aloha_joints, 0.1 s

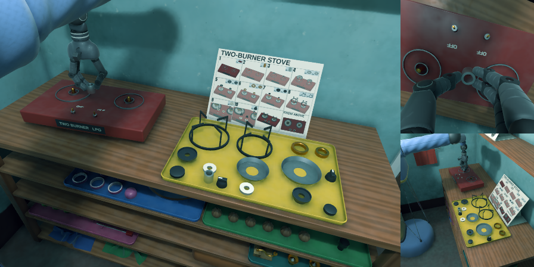R joints 99 3 -112 82 -71 12 62, 786 144 152, -1 -1 -100, -30 95 0, 21, tips 0 -23 177, 15 21 178, -15 21 178. Torso joints 751. Base. Camera 13 -562 677, 75 23 -61, 33 -94 5
[1.720, 0.055, -1.947, 1.437, -1.233, 0.202, 1.080, 0.14, 0.000, -0.023, 0.177, 0.015, 0.021, 0.178, -0.015, 0.021, 0.178, 0.751, 0.000, 0.000, 0.000]

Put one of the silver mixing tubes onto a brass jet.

[1.719, -0.044, -1.962, 1.335, -1.219, 0.234, 1.086, 0.05, 0.000, -0.013, 0.174, 0.015, 0.014, 0.176, -0.015, 0.012, 0.176, 0.750, 0.000, 0.000, 0.000]
